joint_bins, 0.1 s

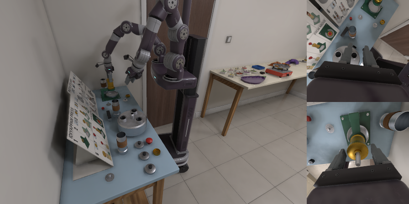R joints 8 37 29 79 -1 35 158, 495 -251 177, -1 0 -100, 25 -97 0, 75. L joints 19 -3 24 137 75 34 39, 339 156 318, 34 -45 -82, -80 -59 0, 34. Torso joints 782. Base. Camera 376 1037 690, -19 -84 -52, -98 21 2

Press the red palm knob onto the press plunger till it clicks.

128 126 128 129 128 129 128 204 131 128 132 128 132 127 123 93 128 128 128 128
